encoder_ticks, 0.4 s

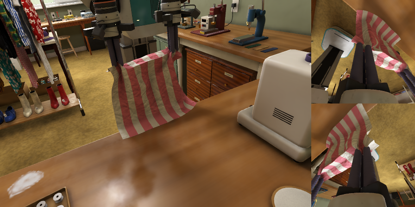R joints 156 34 12 111 -26 -67 31, 544 -320 991, 0 0 -100, 21 -98 0, 9. L joints 137 -3 48 93 -19 -65 127, 545 -103 991, 7 -3 -100, 74 -66 7, 9. Torso joints 698. Camera 1149 -458 1202, -78 33 -54, 45 89 -10
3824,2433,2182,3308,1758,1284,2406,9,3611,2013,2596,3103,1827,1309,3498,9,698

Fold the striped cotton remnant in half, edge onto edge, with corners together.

3690,2413,2213,3228,1680,1395,2385,5,3529,1982,2540,3040,1731,1412,3461,6,697
